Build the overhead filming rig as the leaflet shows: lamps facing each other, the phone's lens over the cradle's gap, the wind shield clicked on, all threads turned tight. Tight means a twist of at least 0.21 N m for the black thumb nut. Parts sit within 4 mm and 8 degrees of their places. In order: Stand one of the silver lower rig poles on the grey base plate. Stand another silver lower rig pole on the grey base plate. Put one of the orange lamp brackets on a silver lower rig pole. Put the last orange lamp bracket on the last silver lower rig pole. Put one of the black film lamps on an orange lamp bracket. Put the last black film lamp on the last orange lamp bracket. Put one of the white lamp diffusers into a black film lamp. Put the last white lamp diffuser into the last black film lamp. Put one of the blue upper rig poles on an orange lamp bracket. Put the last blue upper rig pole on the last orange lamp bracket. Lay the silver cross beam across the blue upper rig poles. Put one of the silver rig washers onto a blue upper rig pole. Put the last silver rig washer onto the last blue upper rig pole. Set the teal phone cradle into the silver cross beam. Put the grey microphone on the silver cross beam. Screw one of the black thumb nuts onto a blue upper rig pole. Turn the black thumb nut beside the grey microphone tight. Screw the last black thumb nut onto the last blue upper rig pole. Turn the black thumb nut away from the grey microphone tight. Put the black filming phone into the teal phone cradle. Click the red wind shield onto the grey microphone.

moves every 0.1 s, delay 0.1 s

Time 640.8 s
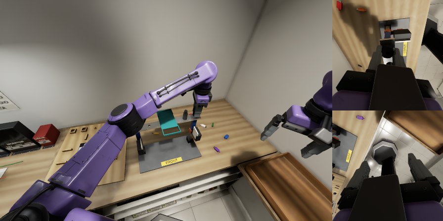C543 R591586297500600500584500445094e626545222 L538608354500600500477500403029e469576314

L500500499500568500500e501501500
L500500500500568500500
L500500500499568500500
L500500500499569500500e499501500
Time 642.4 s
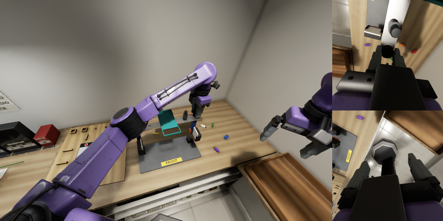C543 R591586297500600500584500445094e627545222 L538609354500600500469500595029e469578314

hold
hold
hold
L500500500500487500500
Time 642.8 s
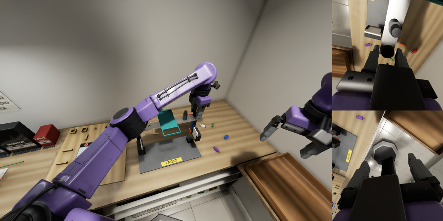C543 R591586297500600500584500445094e627545222 L538609354500600500469500595040e469578314

L500500500500465500500
L500499500500446500500e496489501
L499499500500436500500
L499499500500433500500e497488501
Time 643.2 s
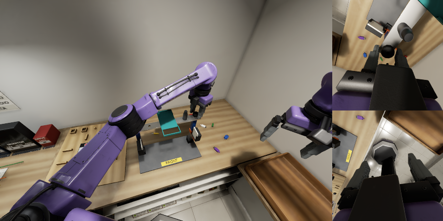C543 R591586297500600500583500445094e626545222 L538608354500600500425500566040e468574314

L500499501500433500500
L500500500500433500500e498488500
L500500500500433500500
L500500500500432500500e498488499
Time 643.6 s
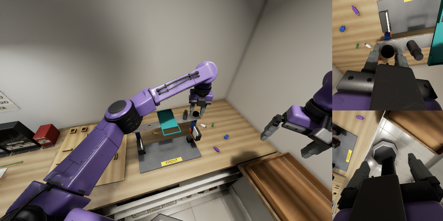C543 R591586297500600500583500445094e626545222 L538608354500600500400500491040e467570314

L500499500500432500500
L499500500500432500500e498488499
L499499500500433500500
L500500500500433500500e498488497
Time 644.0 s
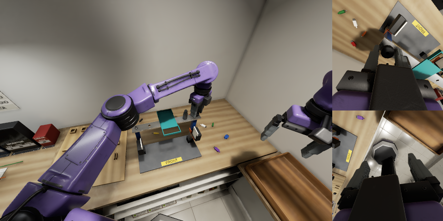C543 R591586297500600500584500445094e626545222 L538608354500600500440500420040e466565314

L500500500500433500500
L500500500500433500500e501488497
L500499500500433500500
L500499499500433500500e500488496
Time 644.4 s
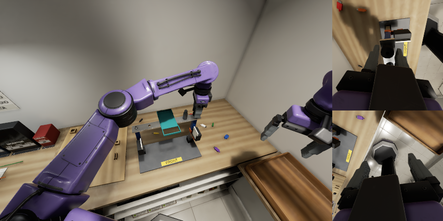C543 R591586297500600500584500445094e626545222 L538608354500600500517500401040e466560312

L499499500500432500500
L499500500500432500500
L500500500500432500500e502488495
L500500500500433500500
